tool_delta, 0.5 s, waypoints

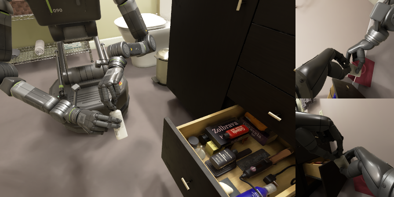R -122 476 446, 91 40 10, 33 -55 -77, 19, tips 16 32 124, 24 66 126, 6 66 126, -10 43 56, -22 42 51. L -131 422 474, 21 84 -50, 39 39 83, 8, tips 23 -34 123, 24 -58 126, 4 -56 125, -10 -43 55, -22 -42 51. Camera 920, -1 63 77, 100 1 0

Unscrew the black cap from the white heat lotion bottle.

R500501500500500500486t503529488i497483494m500486494r500500500l500500500 L500502501500498455492t493470486i496519491m501514493r500501500l500500500
